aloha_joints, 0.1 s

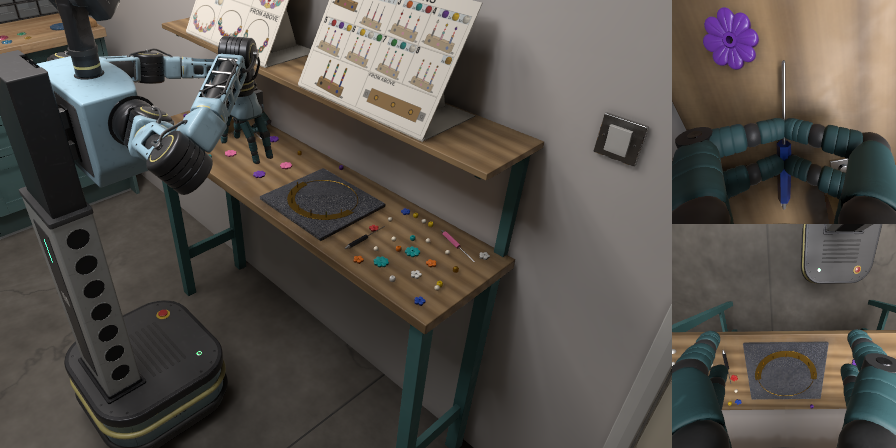R joints 65 110 -28 136 125 -109 -54, 251 -351 1071, 0 0 -100, 0 100 0, 112, tips 19 -66 131, 19 66 131, -19 66 131, -19 -66 131. L joints 76 18 -82 48 -96 82 -164, 602 142 799, -3 -12 -99, -97 23 0, 0, tips 19 5 107, 19 -5 107, -19 -8 109, -19 8 109. Torso joints 633. Base. Camera -402 -1379 1706, 55 60 -58, 74 -67 1
[1.320, 0.317, -1.426, 0.845, -1.676, 1.428, -2.866, 0.00, 0.019, 0.005, 0.107, 0.019, -0.005, 0.107, -0.019, -0.008, 0.109, -0.019, 0.008, 0.109, 1.141, 1.919, -0.497, 2.366, 2.178, -1.902, -0.936, 1.00, 0.019, -0.066, 0.131, 0.019, 0.066, 0.131, -0.019, 0.066, 0.131, -0.019, -0.066, 0.131, 0.633, 0.000, 0.000, 0.000]

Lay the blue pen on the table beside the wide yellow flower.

[1.338, 0.334, -1.417, 0.872, -1.666, 1.448, -2.856, 0.00, 0.019, -0.004, 0.100, 0.019, 0.009, 0.095, -0.019, 0.008, 0.094, -0.019, -0.008, 0.095, 1.142, 1.920, -0.498, 2.367, 2.179, -1.902, -0.937, 1.00, 0.019, -0.066, 0.131, 0.019, 0.066, 0.131, -0.019, 0.066, 0.131, -0.019, -0.066, 0.131, 0.633, 0.000, 0.000, 0.000]
